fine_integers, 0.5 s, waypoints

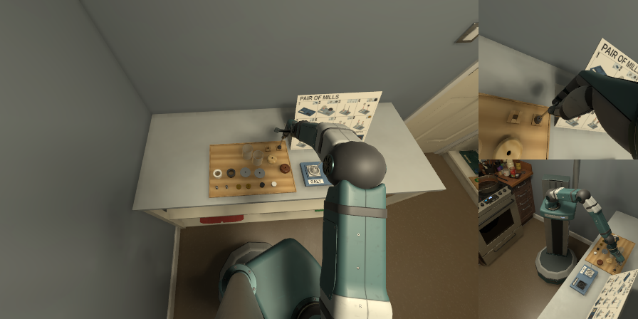R 423 598 139, -12 13 -98, 73 69 0, 0, tips 15 36 125, 16 56 126, 6 44 74. Base. Head 62 62. Camera -30 230 885, 22 42 -88, 88 -47 0
42338,59839,13906,-11751,-27339,-1025,0,1545,3638,12484,1608,5601,12633,625,4357,7412,0,0,0,10827,10809

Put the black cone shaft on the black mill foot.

42308,59808,15262,-11768,-27345,-1024,0,1534,4487,12226,1733,4606,12331,625,4357,7112,1,0,6,10728,10786
